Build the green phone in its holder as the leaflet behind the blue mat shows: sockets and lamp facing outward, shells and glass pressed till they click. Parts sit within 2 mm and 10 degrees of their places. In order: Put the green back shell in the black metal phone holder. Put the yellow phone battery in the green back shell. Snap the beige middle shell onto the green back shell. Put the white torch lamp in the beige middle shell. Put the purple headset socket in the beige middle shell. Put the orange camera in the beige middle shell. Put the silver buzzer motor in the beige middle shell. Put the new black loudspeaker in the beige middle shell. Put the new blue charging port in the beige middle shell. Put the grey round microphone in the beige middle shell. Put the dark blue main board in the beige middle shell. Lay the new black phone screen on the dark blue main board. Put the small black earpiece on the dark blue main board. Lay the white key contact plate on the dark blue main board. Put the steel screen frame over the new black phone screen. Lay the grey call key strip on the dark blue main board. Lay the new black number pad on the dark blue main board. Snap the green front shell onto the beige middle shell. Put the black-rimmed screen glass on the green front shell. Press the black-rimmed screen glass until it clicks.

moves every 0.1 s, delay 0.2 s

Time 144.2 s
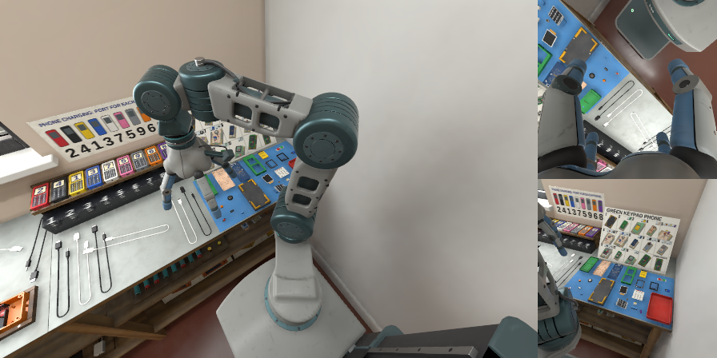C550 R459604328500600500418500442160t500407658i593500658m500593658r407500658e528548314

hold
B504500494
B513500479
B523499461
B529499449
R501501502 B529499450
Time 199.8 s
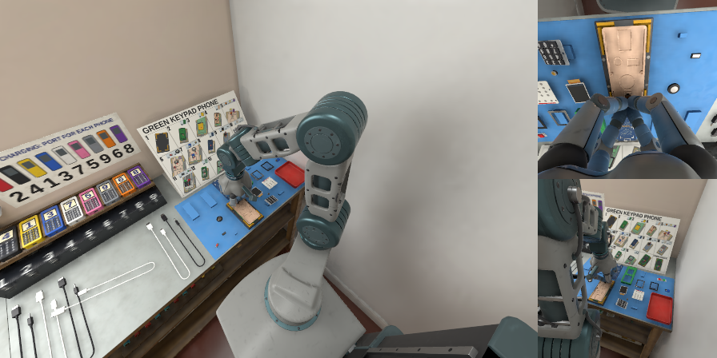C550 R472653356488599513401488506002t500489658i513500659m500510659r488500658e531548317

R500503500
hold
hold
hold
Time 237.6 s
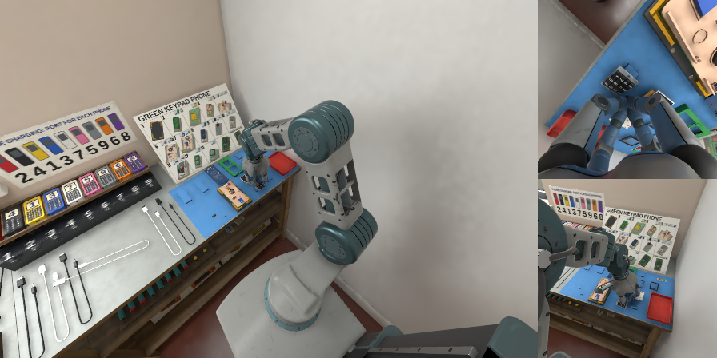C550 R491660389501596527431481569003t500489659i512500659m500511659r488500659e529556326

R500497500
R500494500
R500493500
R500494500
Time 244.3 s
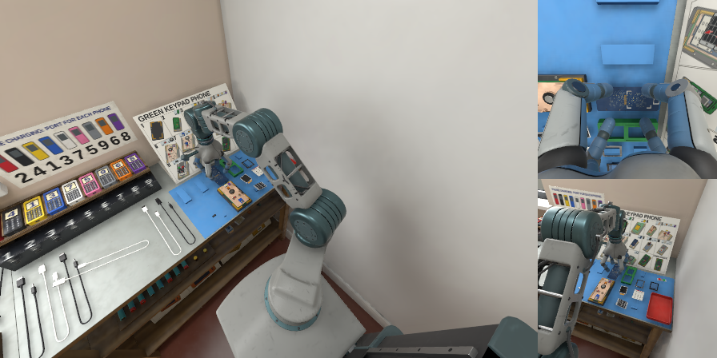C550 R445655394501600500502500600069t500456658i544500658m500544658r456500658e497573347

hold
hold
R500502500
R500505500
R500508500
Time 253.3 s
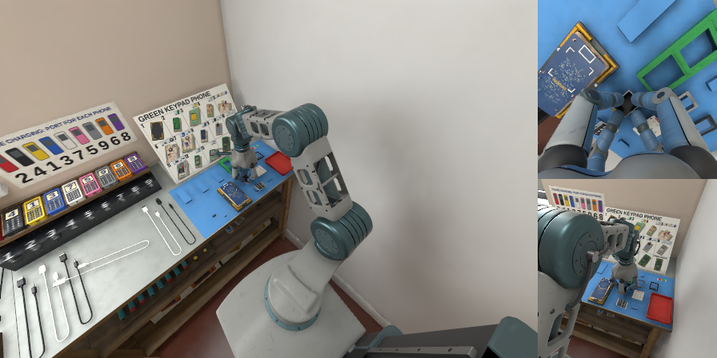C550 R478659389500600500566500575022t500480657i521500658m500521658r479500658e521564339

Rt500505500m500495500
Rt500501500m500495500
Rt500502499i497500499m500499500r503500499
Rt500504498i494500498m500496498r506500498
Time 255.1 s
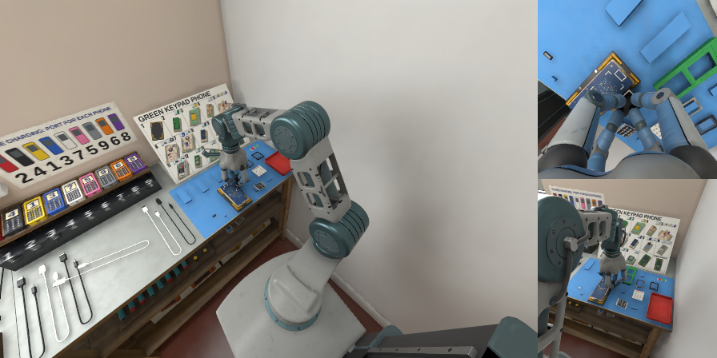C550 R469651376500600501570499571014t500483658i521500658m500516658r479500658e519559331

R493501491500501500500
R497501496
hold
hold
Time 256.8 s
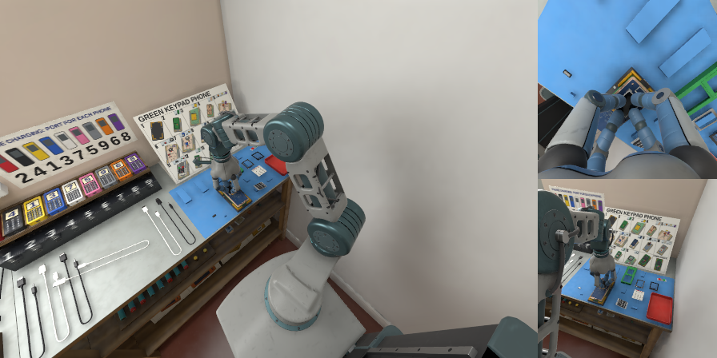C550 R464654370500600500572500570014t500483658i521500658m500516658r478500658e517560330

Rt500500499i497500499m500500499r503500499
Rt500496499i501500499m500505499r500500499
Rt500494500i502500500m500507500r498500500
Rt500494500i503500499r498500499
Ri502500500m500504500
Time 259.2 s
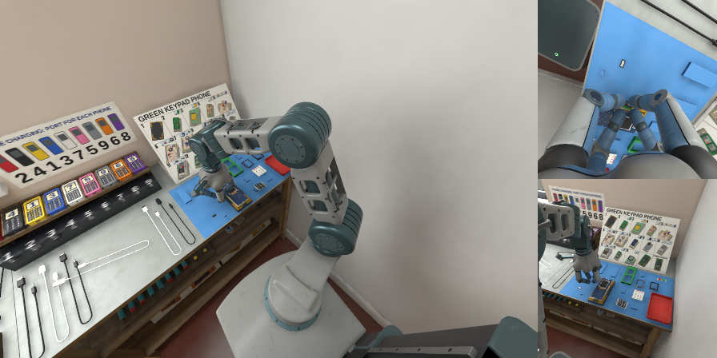C550 R456650357494600507456491589017t500482657i517500657m500517657r483500657e519556322

R491507483506456498500i501500500r499500500e498501492
R491510483506457497500
R492511486506462498500
R493510489505469498500
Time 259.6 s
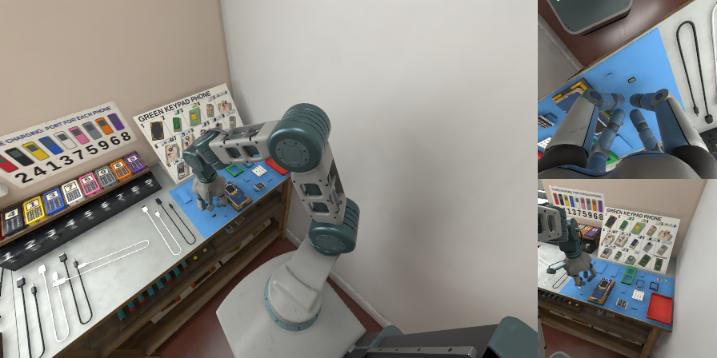C550 R452653349490599510408487536019t500481658i519500658m500519657r481500657e517555318

R496507492504478499500
R497505495502487499500
hold
R500501499500499500500
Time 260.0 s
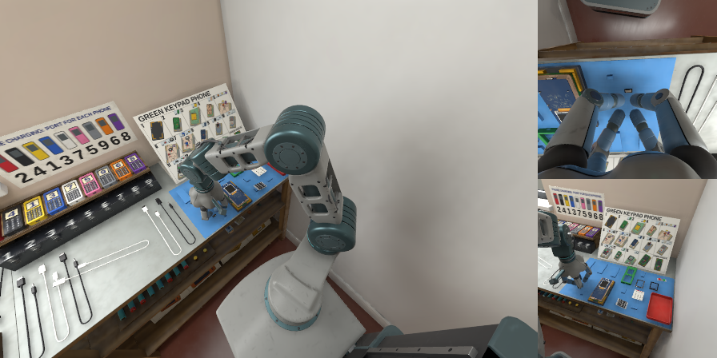C550 R450656345488598512401488501019t500481658i519500658m500519657r481500657e516555317

hold
R500499500
hold
hold
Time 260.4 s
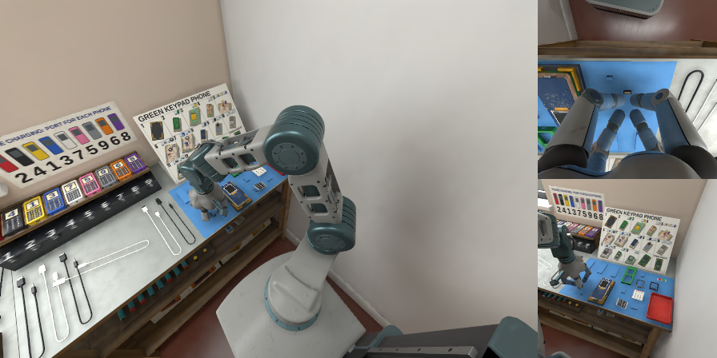C550 R450656345488598512401488500019t500481658i519500658m500519657r481500657e516555317

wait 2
R500502500
R500505500
R500508500
R500509500500501500500
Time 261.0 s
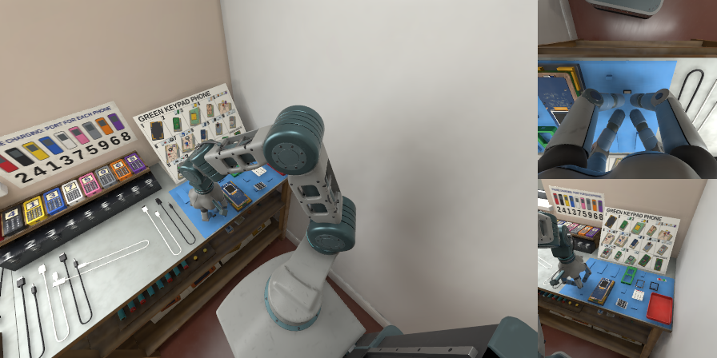C550 R450657345488598512401488500019t500481658i519500658m500519657r481500657e516555317

R500507500
R500504500
hold
hold
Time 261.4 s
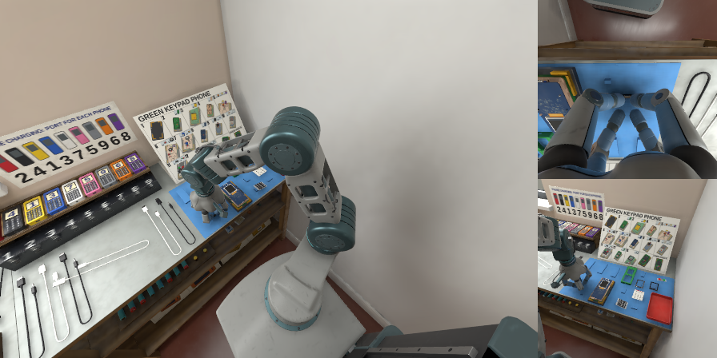C550 R450660345488599512401488501019t500481658i519500658m500519657r481500657e514556318

Rt500505500i495500500m500495500r505500500
hold
Rt500505500i495500500m500495500r505500500
Rt500502499i497500499m500497499r503500499
Ri496500498
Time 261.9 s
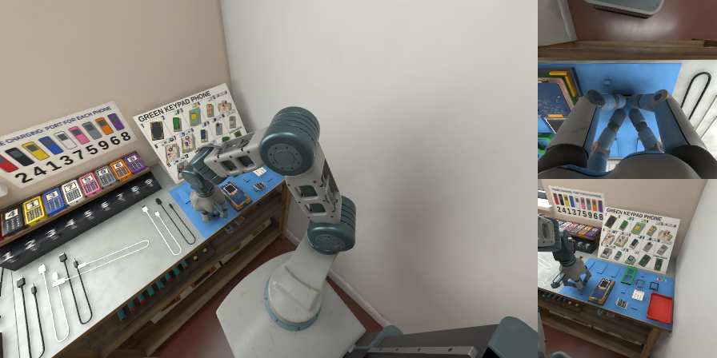C550 R450660345488599512401488501012t500484658i516500658m500516658r484500658e514556318

hold
Rm500499499
hold
hold
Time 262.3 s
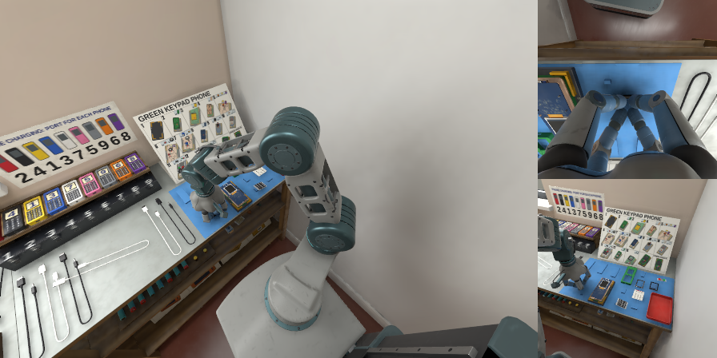C550 R450660345488599512401488501009t500484658i516500658m500513657r487500657e514556318

hold
hold
R500501500
hold
hold
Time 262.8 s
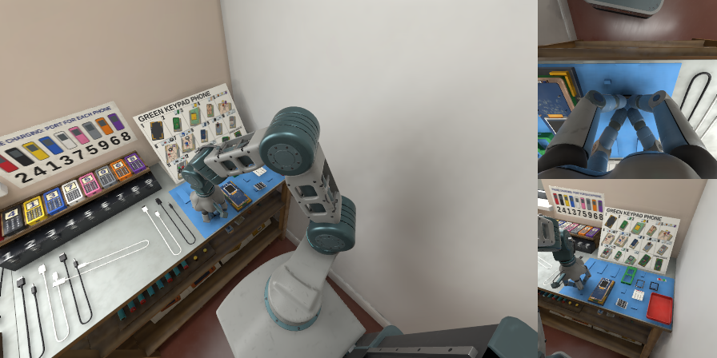C550 R450660345488598512401488501009t500484658i516500658m500512656r487500657e514556318

hold
R501499500
R501496501
R501491505
R502486510
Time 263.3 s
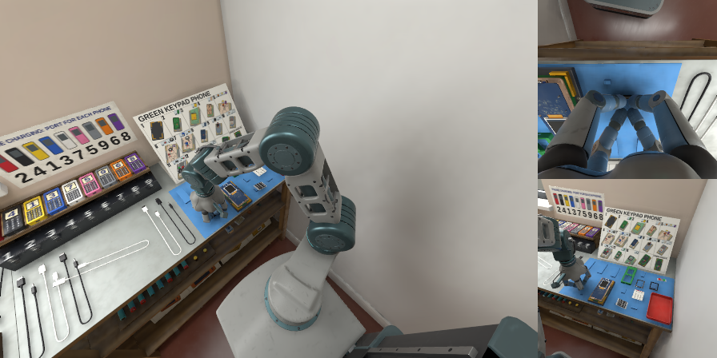C550 R450660345488599512401488501009t500484658i516500658m500512656r487500657e514556318

R504482518
R505480526
R507484534
R508489538
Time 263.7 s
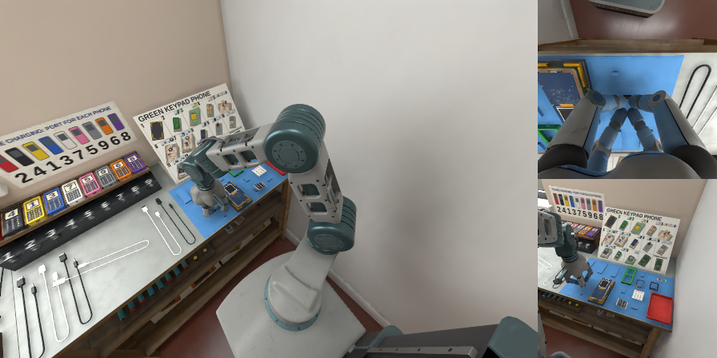C550 R451655349488598512401488501009t500484658i516500658m500512656r487500657e517554318

R509495540
R508499538
R507502533
R506503528501499500500
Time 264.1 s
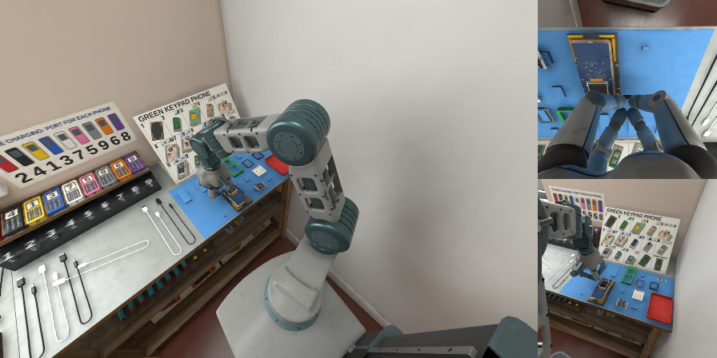C550 R454650365488599512401488501009t500484658i516500658m500512656r487500657e518555324

R504503519
R502502511
R501501505
hold
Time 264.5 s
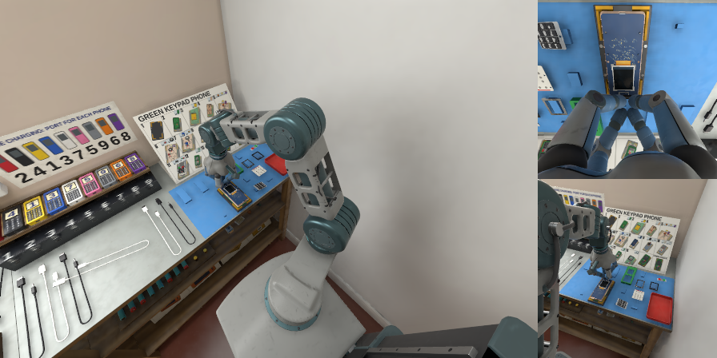C550 R456651376488599512401488500009t500484658i516500658m500512656r487500657e517557329

hold
hold
R500501500
R500503500
R500505500e500504501
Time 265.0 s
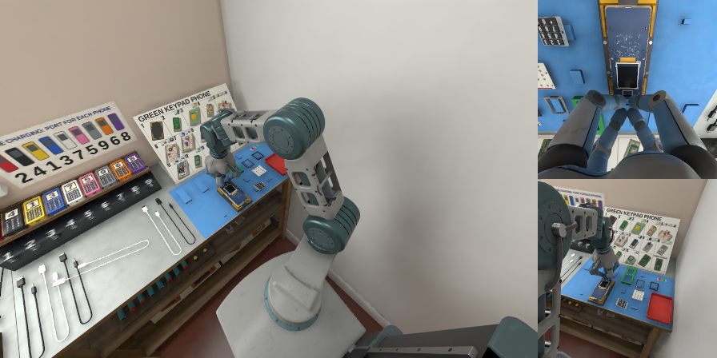C550 R456651378488598513401488500009t500484658i516500658m500512656r487500657e517557330

R500505499e500504501
R500503499e499502500
R500502500e499501501
Re500501501
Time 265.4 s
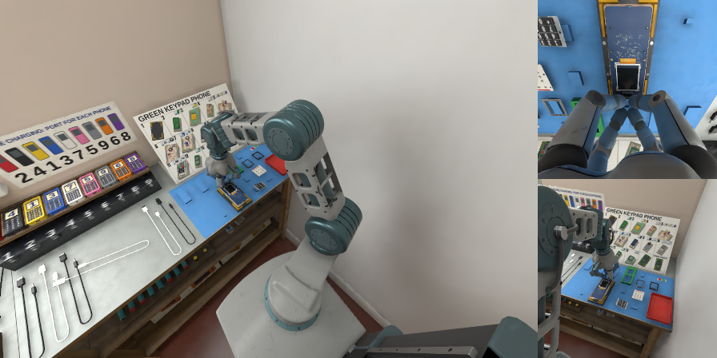C550 R456653378488598513401488500009t500484658i516500658m500512656r487500657e516558330

R500500500
hold
hold
hold
Rt500501499i498500498m500501500r499500500
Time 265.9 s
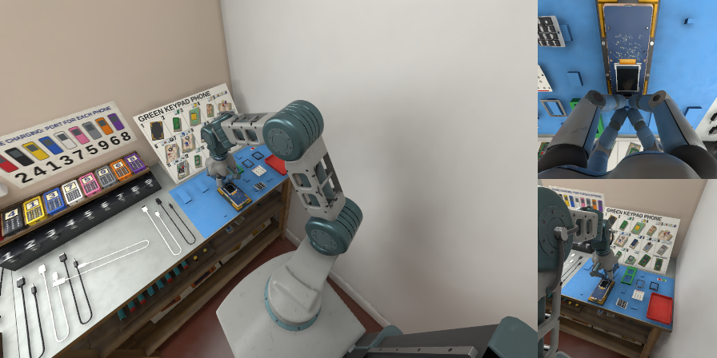C550 R456653378488598513401488500009t500484658i516500658m500512656r487500657e516558330

Rt500499500i501500499m500504501r496500501
Rt500497500i503500500m500506501r495500501
Ri503500500r495500501
Rr497500500
hold
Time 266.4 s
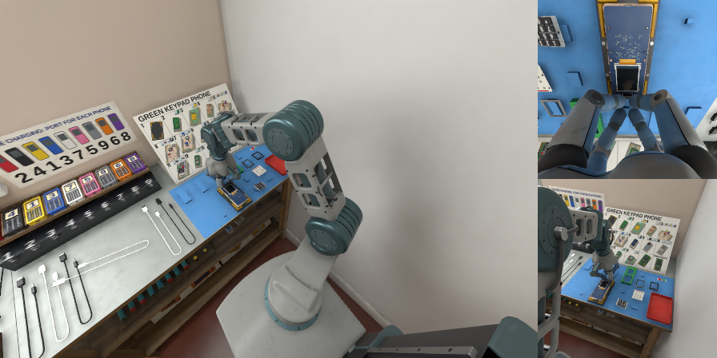C550 R456653378488598513401488500015t500482658i517500657m500517657r483500657e516558330

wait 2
R500498500
R500496500
R500493500
R500490500
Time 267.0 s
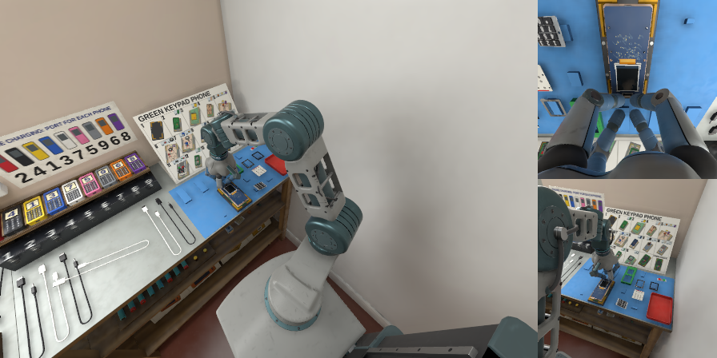C550 R456652378488598513401488500018t500481658i519500657m500519657r481500657e516558330

R500491500
R500493500
hold
hold
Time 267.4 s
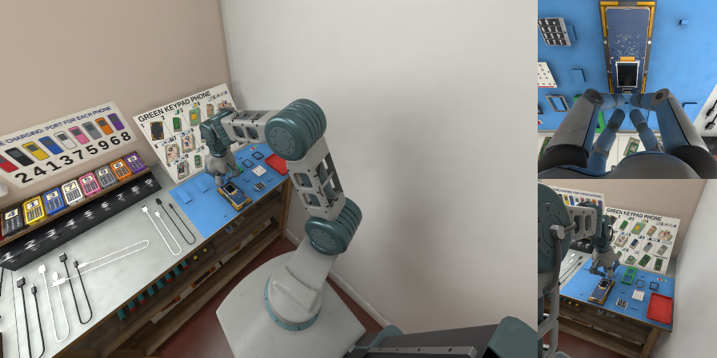C550 R456649378488598513401488500018t500481658i519500657m500519657r481500657e517557329

hold
R504499503500498499500
R510498507499494498500
R518497512499489497500
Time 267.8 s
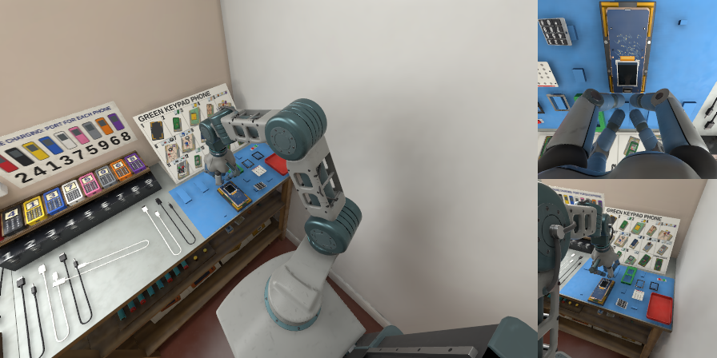C550 R457648378488598513401488500018t500481658i519500657m500519657r481500657e517557329

R525496517499484496500
R533496522499480495500
R537497524498477494500t500495500i505500500m500505500r495500500
R538500525498477495500
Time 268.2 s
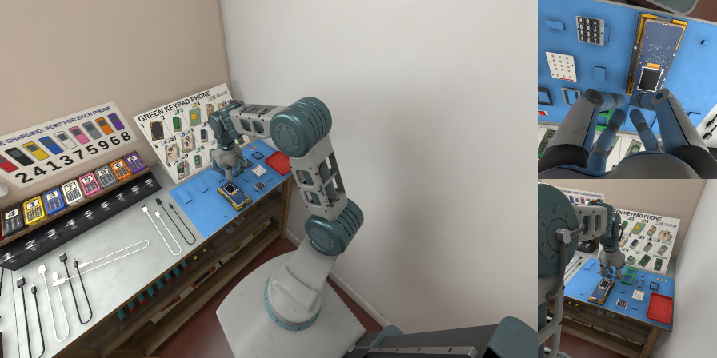C550 R467647385491599509403494477018t500481658i519500657m500519657r481500657e521557332

R537504524498477495500t500495500i505500500m500506500r495500500
R535509522498479495500t500494500i507500500m500507500r493500500
R530513520497481496500i505500500r495500500e506511515
R524515517498484497500e505512513
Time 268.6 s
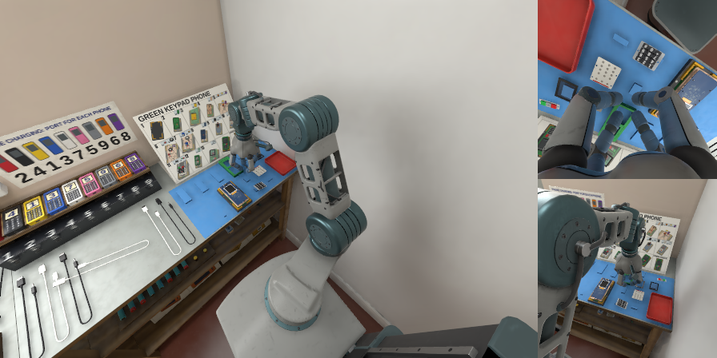C550 R483648395497600503415499447031t500475658i525500657m500525657r475500657e525559338

R519515513499488498500
R512512508499492498500
R508508505500495499500
R504504502
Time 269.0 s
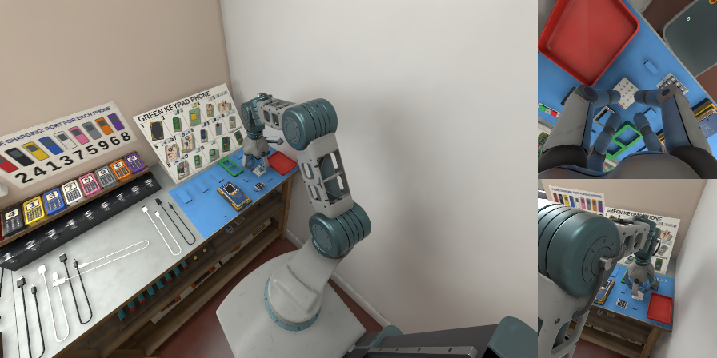C550 R491654400499600500426500433038t500472658i528500657m500528657r472500657e526563342

hold
hold
hold
R500502500
R499505500
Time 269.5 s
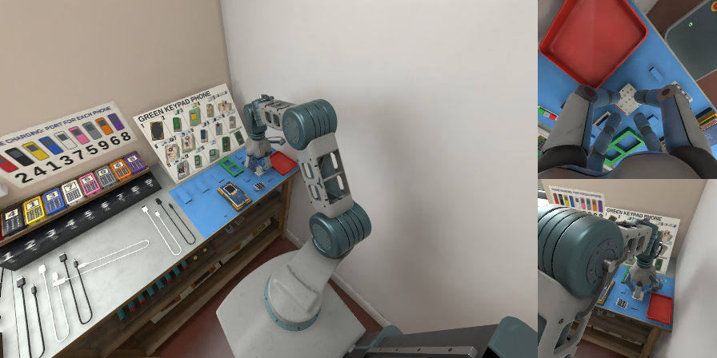C550 R492656401500600500428500430038t500472658i528500657m500528657r472500657e527564343

R499508500
R500509500
R500507500
R500504500
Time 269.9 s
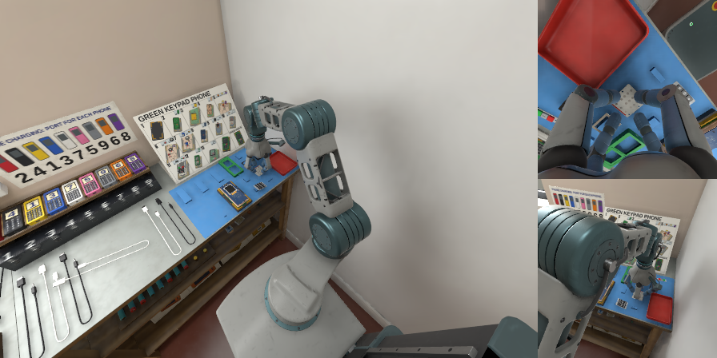C550 R492657401500600500428500430038t500472658i528500657m500528657r472500657e526564344

hold
hold
Rt500505500i495500500m500494500r506500500
Rm500490500r510500500
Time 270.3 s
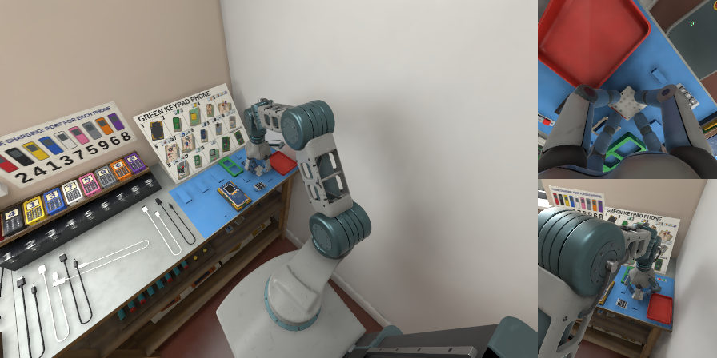C550 R492660401500600500428500430038t500472658i528500657m500528657r472500657e526565344

Rt500505500i495500500m500495500r505500500
Rt500505500i499500500m500495500r500500499
Rt500501500i498500499m500498499r503500499
Rt500502499i495500498m500495498r506500498
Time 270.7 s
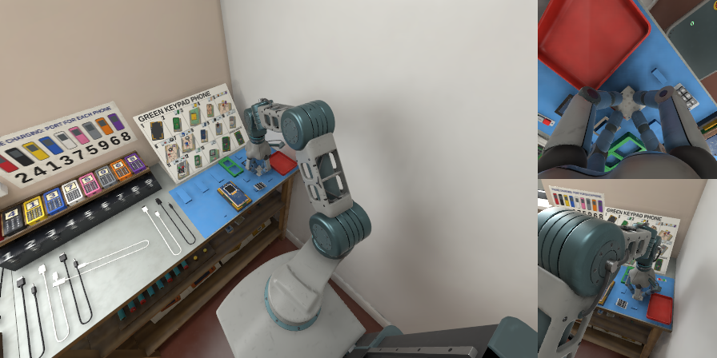C550 R492659401500600500428500430028t500477658i525500658m500523658r476500658e526565344

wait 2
R500499499
R499496498
R497491494
R495488488
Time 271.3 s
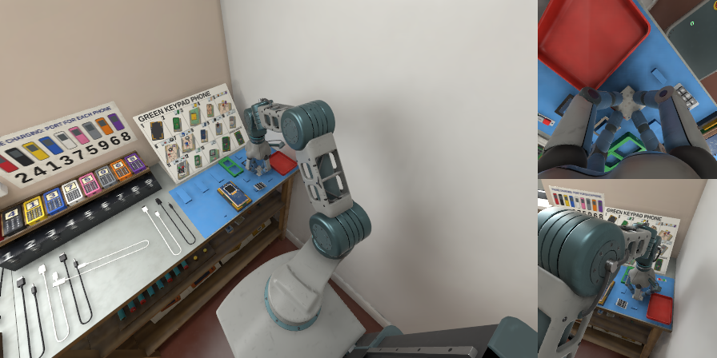C550 R492659401500600500428500430027t500477658i525500658m500523658r476500658e526565344

R491484479
R488483472
R484485466
R482489462
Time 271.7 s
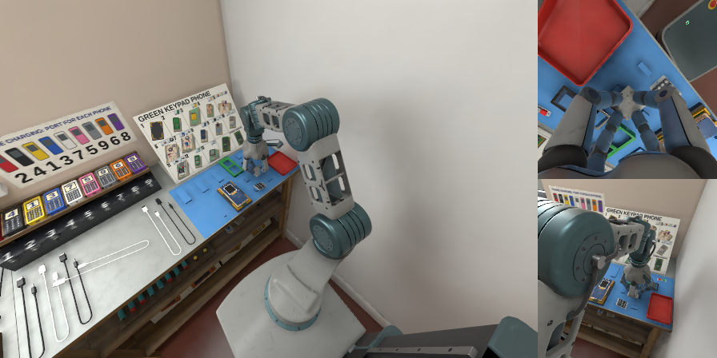C550 R489653393500600501428500430027t500477658i525500658m500523658r476500658e527560337

R481494460
R482498460499499500500
R483501461
R483503464
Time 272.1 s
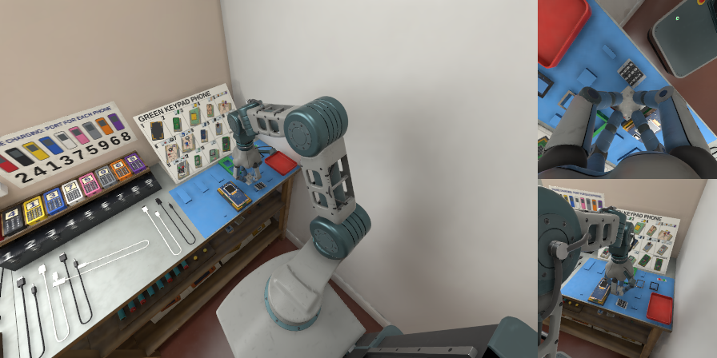C550 R482650378500600501428501430027t500477658i525500658m500523658r476500658e527556330

R485504469
R489504475
R492503483
R495502489
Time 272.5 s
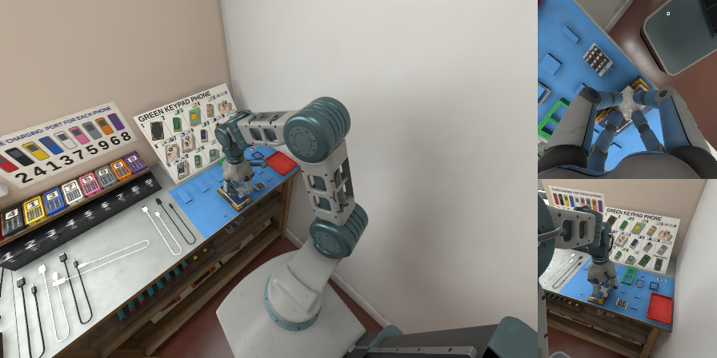C550 R476651364500600501429501430027t500477658i525500658m500523658r476500658e526554324

hold
hold
hold
R500502500e500505499
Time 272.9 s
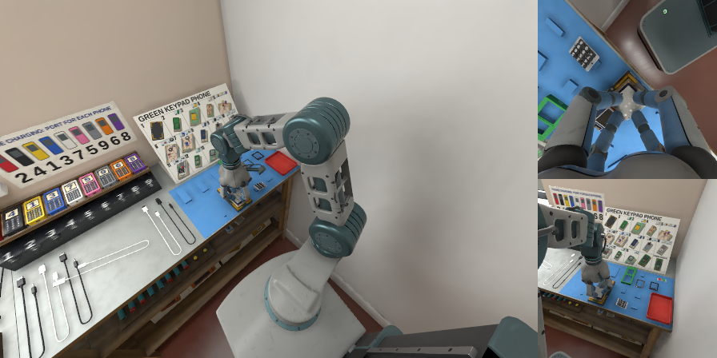C550 R474652360500600500429500430027t500477658i525500658m500523658r476500658e526553322

R500503500e499504500
R500504499500501500500e498502501
R499505500
R500504500
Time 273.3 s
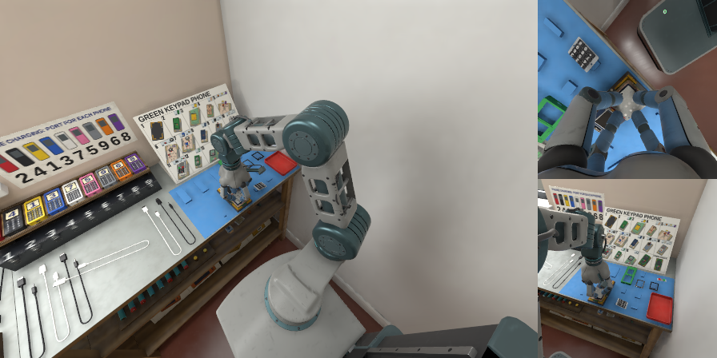C550 R474653360500600500429500430027t500477658i525500658m500523658r476500658e525555322

R500502500
hold
hold
hold
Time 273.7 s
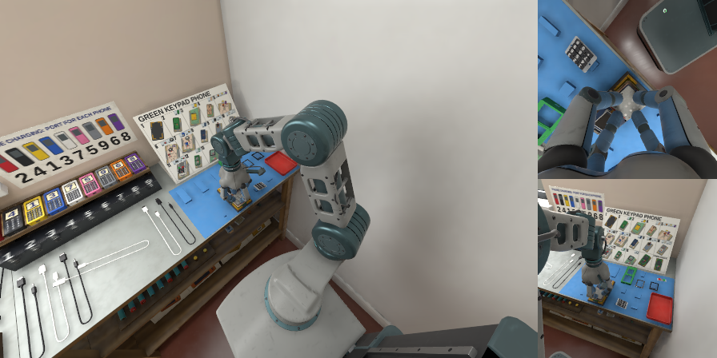C550 R474654360500600500428500430027t500477658i525500658m500523658r476500658e525555322

Ri496500498m500496498r505500498
Rt500499499i499500499m500500499r501500499
Rt500497499i501500499m500503499r498500499
Rt500496500i502500500m500504500r496500500
Ri502500500m500504500r496500500
hold
Rr499500500
hold
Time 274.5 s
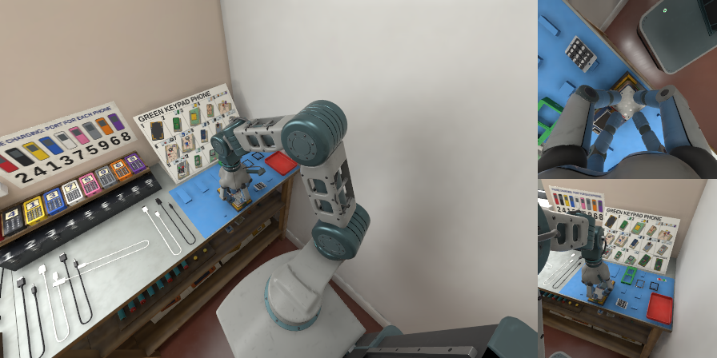C550 R474654360500600500428500430034t500473657i527500657m500526657r473500658e525555322

R500499500
R500497500
R500495504500501500500
R501493509500504500500
R501492518501507501500
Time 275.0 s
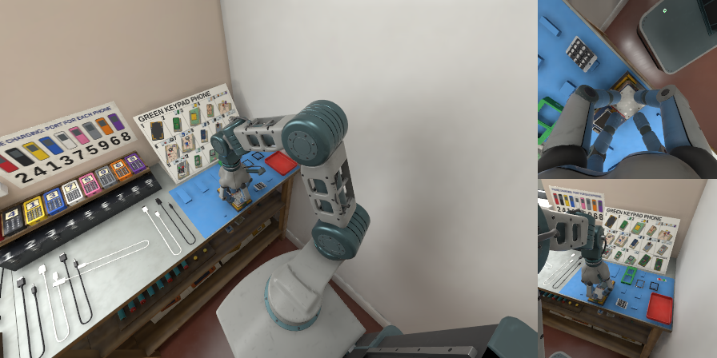C550 R474653360500600500428500431036t500473658i527500657m500528657r473500658e525554322

R501491528502511502500
R500492538502515503500
R501494544502517503500
R501496547503518503500
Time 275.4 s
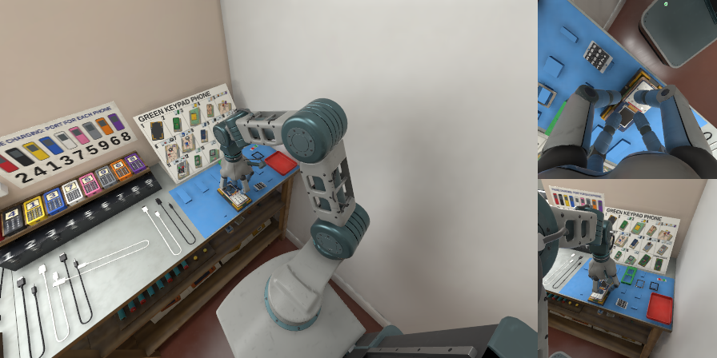C550 R474649372497600502418499443036t500473658i527500657m500528657r473500658e525555326

R501498548503519504500
R501500548503519505500t500495500i504500500m500504500r496500500
R501503548502519505500
R501506545502518504500t500492500i508500500m500508500r492500500
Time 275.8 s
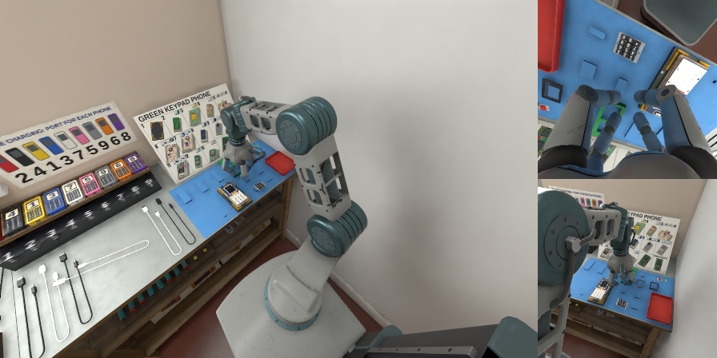C550 R474648392493600506406496467037t500472658i528500657m500528657r472500658e523559336

R501509541502516504500e495518524
R501510536502514504500
R501510530502512503500
R500509522502509503500
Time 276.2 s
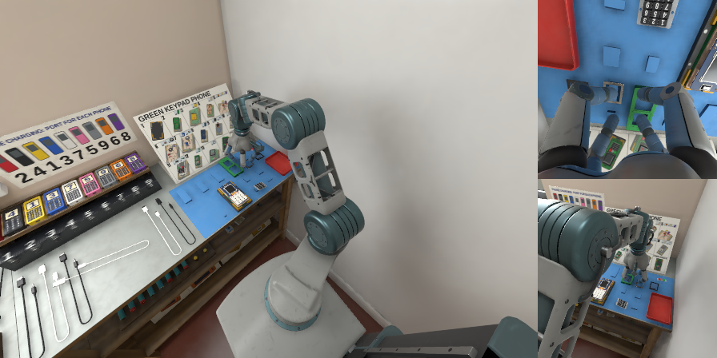C550 R474651408490599510401491488051t500465658i535500658m500535657r465500658e520564344

R500506514501506502500
R501503508
hold
hold
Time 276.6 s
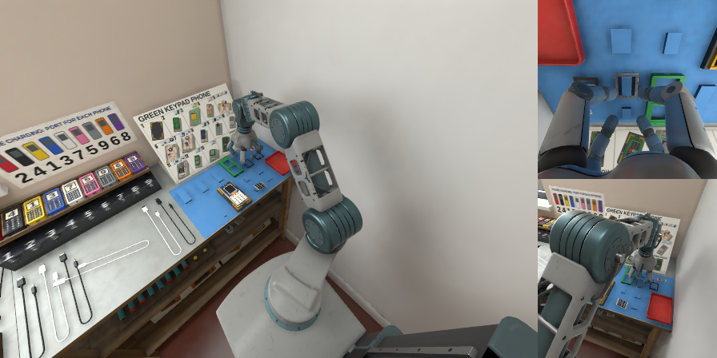C550 R474654417488599512401488500053t500464658i536500658m500536657r464500658e519569350

hold
R500500500
R500502500
R500504500
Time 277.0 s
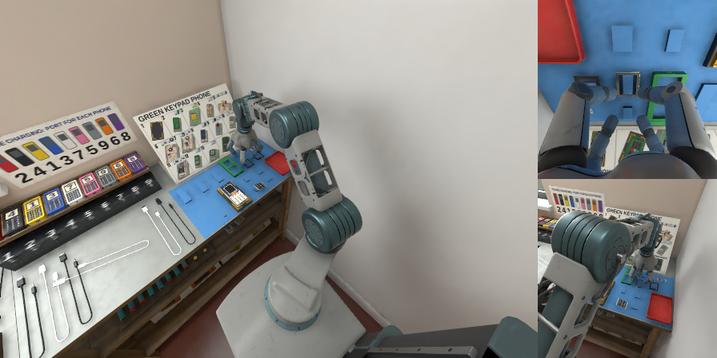C550 R474654417488599512401488500053t500464658i536500658m500536657r464500658e519569351

R500506500
R500508500
R500508500
R500506500
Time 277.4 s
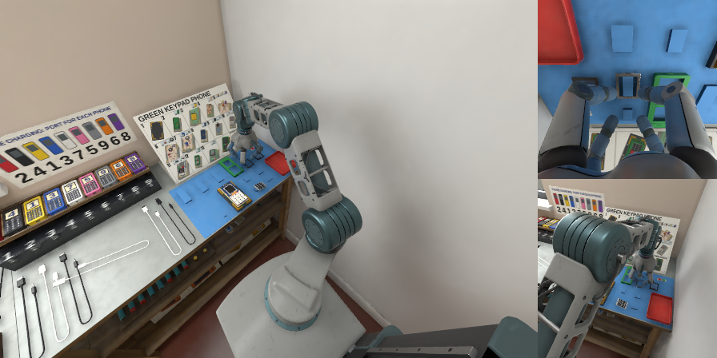C550 R474656417488599512401488500053t500464658i536500658m500536657r464500658e519569351

hold
R500501499
Rt500506500i495500500m500495500r506500500
R500500500
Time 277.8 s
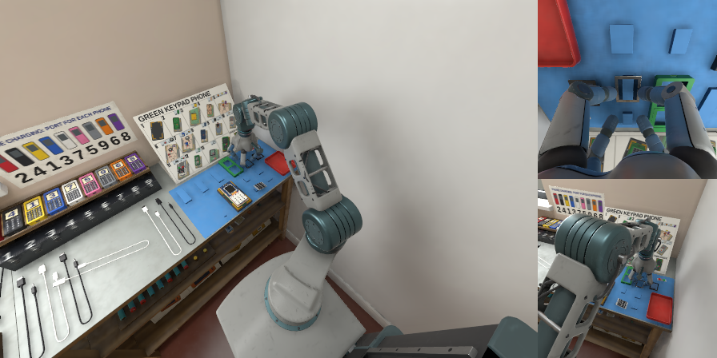C550 R474659417488599512401488500053t500464658i536500658m500536657r464500658e518570352

Ri495500500m500495500
Rt500502499i497500499m500498499r503500499
Rm500498499
hold
